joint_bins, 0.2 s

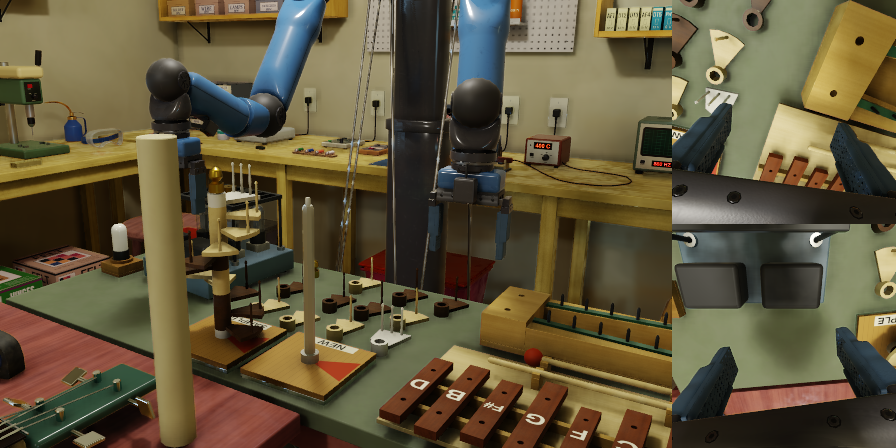R joints -3 32 81 0 -113 3, 610 -187 185, 0 0 -100, 0 100 0, 94. L joints 16 19 97 0 -114 -12, 528 342 160, 3 0 -100, -6 100 0, 94. Torso joints 743. Camera 1472 629 461, -84 -47 -26, -49 87 0

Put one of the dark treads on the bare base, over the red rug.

128 128 128 128 128 128 255 123 112 147 128 138 155 146 128
